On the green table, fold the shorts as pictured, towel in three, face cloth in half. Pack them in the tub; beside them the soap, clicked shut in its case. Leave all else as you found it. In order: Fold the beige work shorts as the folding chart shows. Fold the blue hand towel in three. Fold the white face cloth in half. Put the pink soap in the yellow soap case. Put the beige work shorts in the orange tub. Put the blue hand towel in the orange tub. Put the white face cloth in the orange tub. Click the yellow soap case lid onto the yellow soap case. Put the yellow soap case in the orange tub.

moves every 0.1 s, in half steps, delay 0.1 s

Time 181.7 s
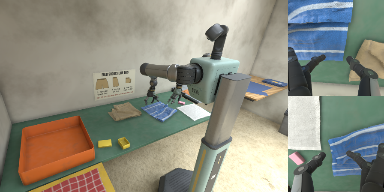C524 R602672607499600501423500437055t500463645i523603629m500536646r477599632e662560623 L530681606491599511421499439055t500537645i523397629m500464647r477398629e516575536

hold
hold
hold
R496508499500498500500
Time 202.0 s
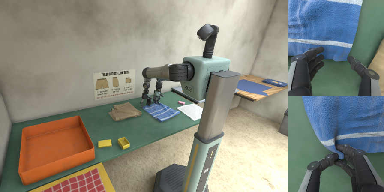C524 R556702653498600499423498437001t500498641i523506644m500517646r477500642e608592610 L521697623502600502423503436063t500541645i523461647m500460647r477461647e521588557

L505504503
L505506503t500497500i500501500m500501500r500501500
L505506505t500489498i500505499m500505499r500505499
L505508505t500498500i500501500m500501500r500501500
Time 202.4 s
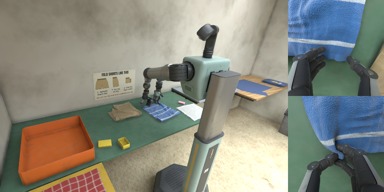C524 R556702653498600499423498437001t500498641i523506644m500517646r477500642e608592610 L521698624502600502423503436055t500537645i523464647m500464647r477464647e524589558

L503510503t500491498i500505499m500505499r500505499
L502510498t500503500i500500501m500500501r500499500
L502508498r500499500
L501508496
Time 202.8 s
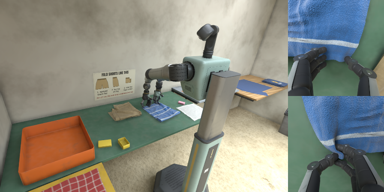C524 R556702653498600499423498437001t500498641i523506644m500517646r477500642e608592610 L522701625502600502423503436046t500531644i523467646m500467646r477467646e527591559

L501506496t500504501m500498500r500499500
Rm500483495 Lt500504501i500498500
Lt500505501
hold
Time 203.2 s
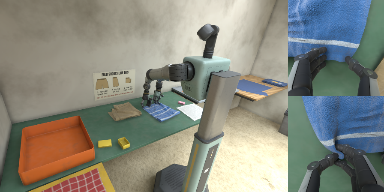C524 R556702653498600499422498437001t500498641i523506644m500517647r477500642e608592610 L522701626502600502423503437049t500533644i523467647m500467646r477466646e529592560

Rt500513492r500499500 L501506494t500505501i500497500m500498500
hold
Lt500505501
Lm500497500
Rt500514492 Lt500501501i500501500m500500501r500501500
Lt500498500m500501500
Lt500490499i500505500m500505500r500505500
Lt500483496i500509499m500509499r500509499
L503506497t500479494i500512498m500512498r500511498
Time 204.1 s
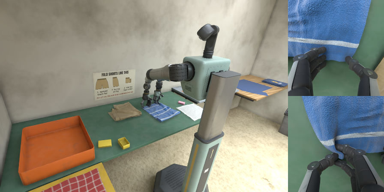C524 R556702653498600499423498437001t500498641i523506644m500517647r477499642e608592610 L522701626502600502423502436049t500533644i523467646m500467646r477467646e529592560

Lt500480494i500512498m500513498r500511498
Ri500493497 Lt500490498m500509499
Lt500499501i500506500m500505500r500503500
L500502492t500504503i500504500m500502501
